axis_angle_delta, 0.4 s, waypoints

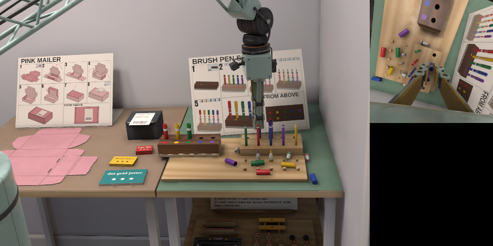R 785 -612 880, 0 0 -100, 99 15 0, 13. Base. Camera -761 -641 1519, 91 16 -38, 14 -99 -9

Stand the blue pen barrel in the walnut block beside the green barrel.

position: -0.1 0.1 3.4; rotation: -0.02 0.02 1.00 0.7; gripper: 0.0
base: 0.0 0.0 0.0
